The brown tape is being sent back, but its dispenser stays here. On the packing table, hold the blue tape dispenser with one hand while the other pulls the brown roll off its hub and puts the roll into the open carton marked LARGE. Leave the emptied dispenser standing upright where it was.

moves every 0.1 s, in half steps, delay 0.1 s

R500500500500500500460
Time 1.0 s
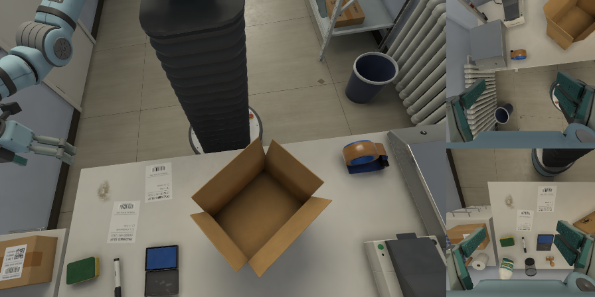C565 R376624303500600500600500507120e389585358 L563589367526589462404528501120e577525439

R510496495499506498460 L503506497497494503500
R527492485495516494460 L509514490493484508500
R547488474493528489460 L516526482488474513500
R565482465490536484475 L524536476483464516500
R579478459491544483500 L527544473480456519500
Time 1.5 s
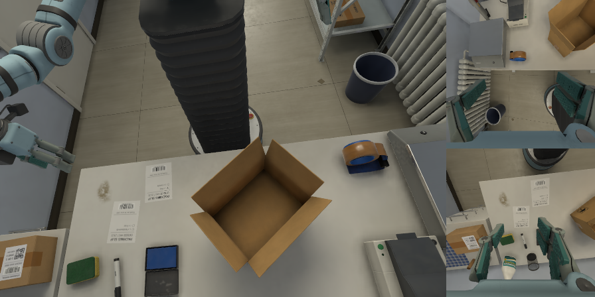C565 R381623300504600497600496496063e391584357 L564592365525589461403523490120e581531438

R586476457492548479500 L528544471479452523500
R587474459492550477500 L526546470477450522500
R586472463495550475500 L525546472477450520500e522604484
R587470468497550474500 L525546472477450520500e511622478
R588468472500550473500 L523544471477450520500e504626480
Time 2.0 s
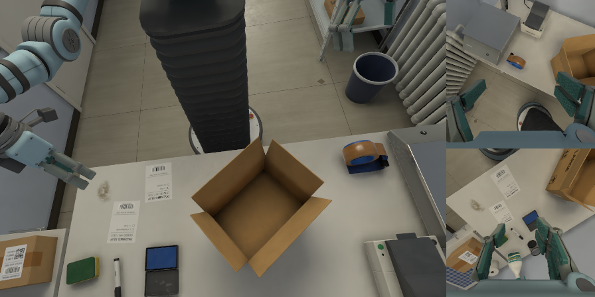C565 R405616289519597486585476452058e400580354 L572605356526585454416496445120e590557433

R586466478502548471500 L523544473478450518500
R589464483505548470500 L521546473475448520500
R584464490509546471500 L518544474475450520500
R585462494511546470500 L519544472475448520500
R584460500512544468500 L518542474478448518500
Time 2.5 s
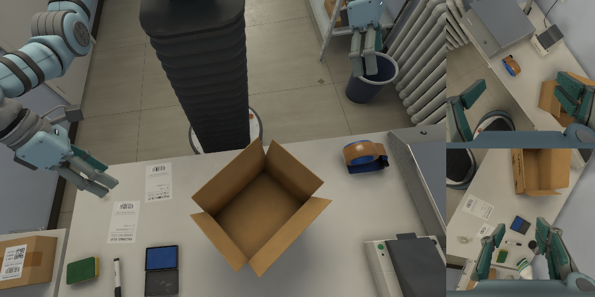C565 R427607285534592479550463421058e408577353 L577616349532580450451469419120e588585428

R579460503514542469500 L516542474478450518500
R577458506516540467500 L514544473478450518500
R576458510518538468500 L514542475478448518500
R575456514520538466500 L511544476478446516500
R573456515521536465500 L511542476479448515500
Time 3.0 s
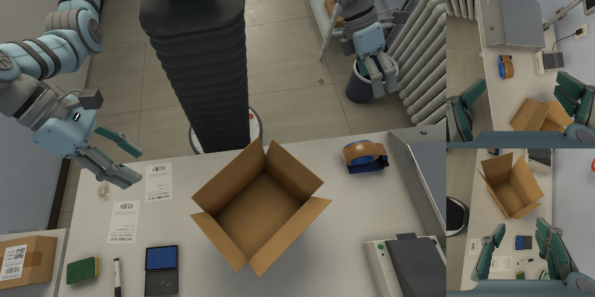C565 R446597286548584476511467406058e415577353 L581626343540578451493450414120e577608422

R571456519524534461500 L509542476479448515500
R569456521524532461500 L509542478479446515500
R569456521527530460500 L507542477478444512500
R563458519526526462500 L504540478478446510500
R554464516522520467500 L502538478481446509500
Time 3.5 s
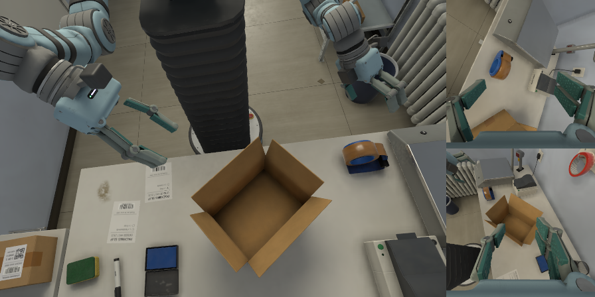C565 R466585292567570475472493404058e421579354 L584639336552575460542437435120e560622413

R542470515517516472500 L503540476481444509500
R525482507510510480500 L501540475482444505500
R510492503 L499540475480444503500
R502498501 L495538475482446503500
L494534477483448501500
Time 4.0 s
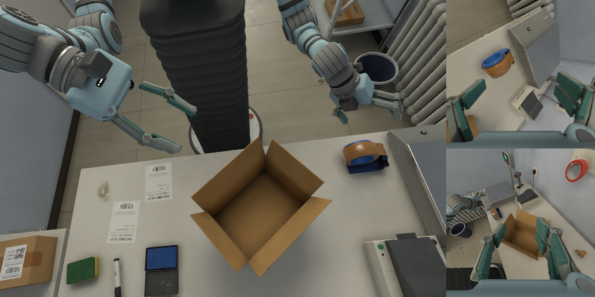C565 R473579294575561475462509408058e424582355 L585650330563574476569433474120e544627401

L495530482485454500500
L496524486488464498500
L498514491492478500500
R499500502
hold
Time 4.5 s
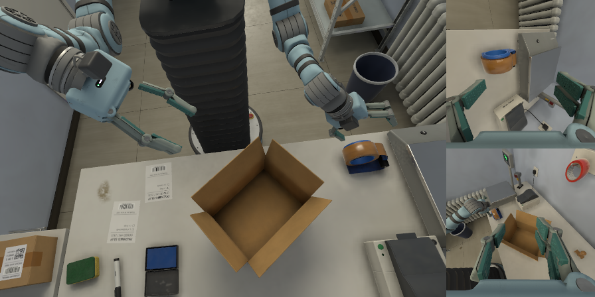C565 R473580294575561475462509408058e424582355 L584656326568572490573432504120e536623391

hold
hold
R500504500 L500504500
R500514500e500512500 L500514500e498514499
R500530500e500528500 L498530499e498530499
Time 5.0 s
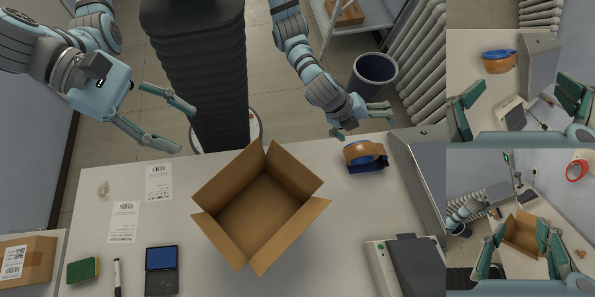C565 R473580294575561475462509408058e423582355 L584656326568572490573432504120e536623391

R500546500e500542500 L498546499e498544499
R500552500e500548500 L500552500e500546500
R500546500e500544500 L500546500e500544500
R500540500e500540500 L500540500e501542498
R499538502e501538498 L500538500e501542498
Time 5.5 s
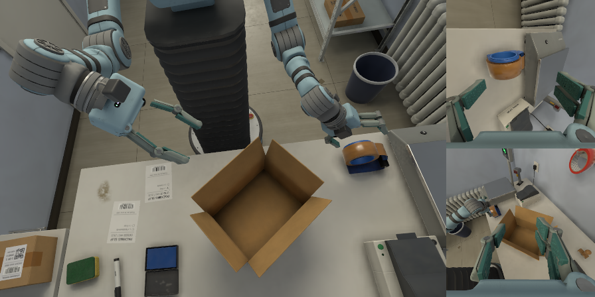C565 R473592294575561475463509408058e423593355 L584668326568572490573432504120e535633391

R499542502e500540500 L499542502e501544498
R499540502e500540500 L499540502e500542500
R500538500e500538500 L500538500e501540498
R500538500e501538498 L500538500e501540498
R500538500e501536498 L500538500e501542498
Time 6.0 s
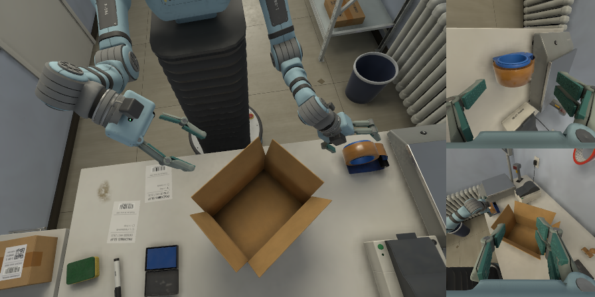C565 R473603294575561475462509408058e423603355 L584679326568572490573432504120e535644391

R499530502e499530498 L500528500e502540499
Re499518498 L502514501e502526499
R499502502500500500500
R500498500
hold
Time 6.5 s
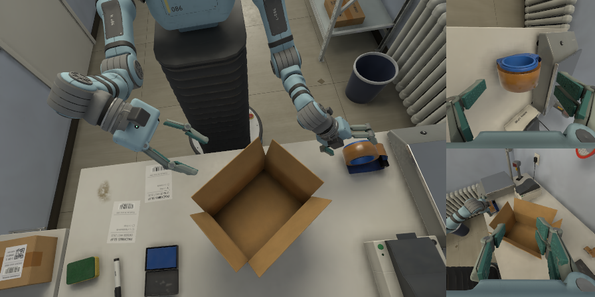C565 R473607294575561475463509408058e423610355 L584684326568572490573432504120e536652391

hold
L507516496
L519532491500498500500
L531540488
L534544489
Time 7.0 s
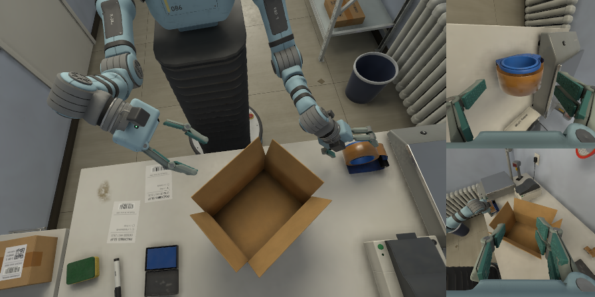C565 R473607294575561475463509408058e423610355 L587688325568572491573432505120e536650390

L531538493
L526530497
L520522497
L515518498
L509510498
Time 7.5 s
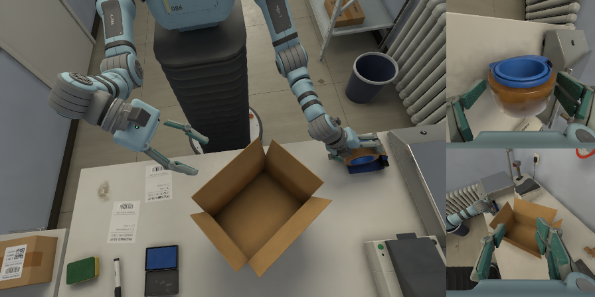C565 R473607294575561475463509408058e423610355 L594696323568572491573432505120e539647386

L504504499
L502502499
hold
hold
hold
L496496501500500500460
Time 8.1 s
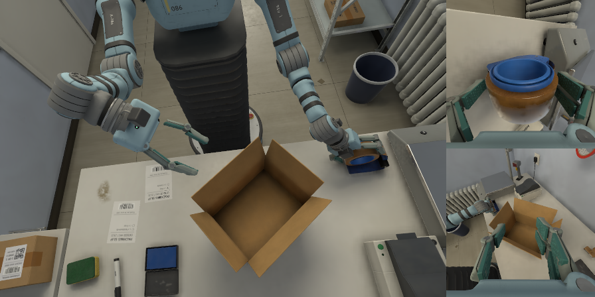C565 R473607294575561475463509408058e423610355 L595697323568572490573432505120e540646386

L493492502500500500460
L495494503500500500460
L498498501
hold
L500500500500500500460
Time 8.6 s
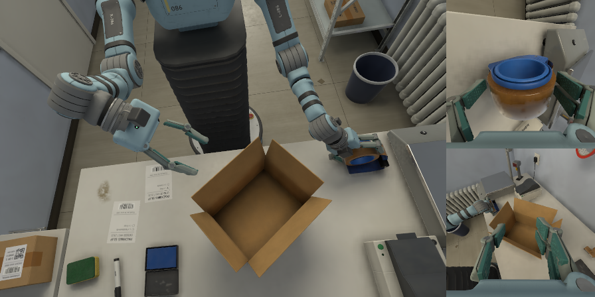C565 R473607294575561475463509408058e423610355 L594696323568572490573432505115e540647387

L500500500500500500460
L500500500500500500490
L500500500500500500490
L500500500500500500490
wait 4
L500478500
L500454500
L496432493493496504500
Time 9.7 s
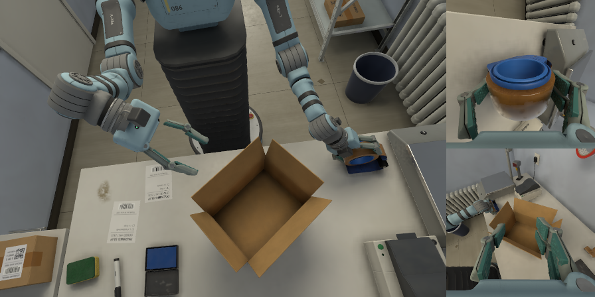C565 R473608294575561475463509408058e423610355 L594695323568573490573432505101e540647387

L488420484483490507500
L478420468471482512500
L471430458461476520500
L464434452455474524500
L462432451455476526500
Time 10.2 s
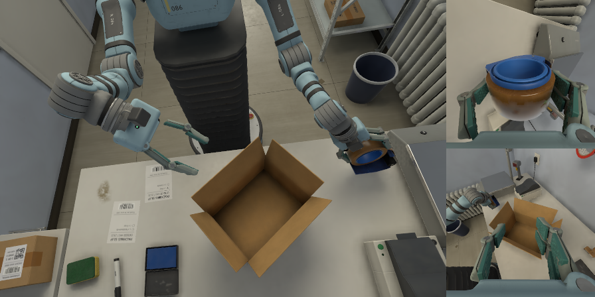C565 R473607294575561475463509408058e423610355 L590677318563576484577442525101e542644385

R499500502 L457428454457476527500
L455424455458476529500
L450418458457476531500
L447416459457478531500
L443414462459480534500
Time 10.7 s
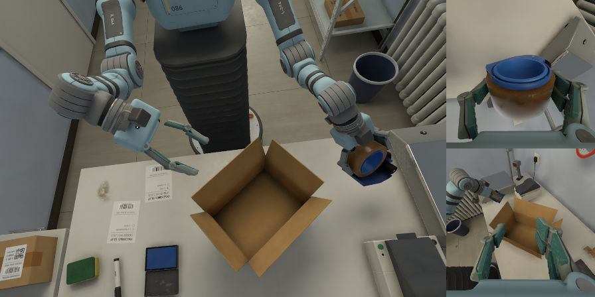C565 R473608294575561475463509408058e423610355 L580659306549580466578478559101e541638379

L437412467460482536500
L431410471463482541500
L426412474464482544500
L421416478467484547500
L415424483471486548500
